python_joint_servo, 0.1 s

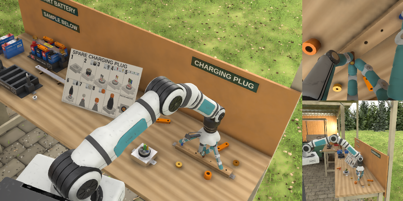R joints 28 64 69 0 46 -6, 638 -309 62, 0 0 -100, 93 -37 0, 7, tips 0 -12 147, 112 -36 130, 7 8 146, -7 9 147, -110 -36 132. Torso joints 831. Base. Camera -404 -348 1207, 73 22 -65, 33 -94 5
arm.servo_j([0.492, 1.123, 1.210, 0.001, 0.810, -0.112])
arm.gripper.move(0.007)
arm.move_thumb(0.000, -0.012, 0.147)
arm.move_index(0.112, -0.036, 0.130)
arm.move_middle(0.007, 0.008, 0.146)
arm.move_ring(-0.007, 0.009, 0.147)
arm.move_little(-0.110, -0.036, 0.132)
torso.move(0.831)
base.move(0.000, 0.000, 0.000)

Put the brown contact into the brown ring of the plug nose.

arm.servo_j([0.492, 1.121, 1.210, 0.001, 0.811, -0.112])
arm.gripper.move(0.000)
arm.move_thumb(0.000, -0.003, 0.142)
arm.move_index(0.105, -0.034, 0.136)
arm.move_middle(0.002, 0.003, 0.143)
arm.move_ring(-0.001, 0.003, 0.142)
arm.move_little(-0.103, -0.034, 0.137)
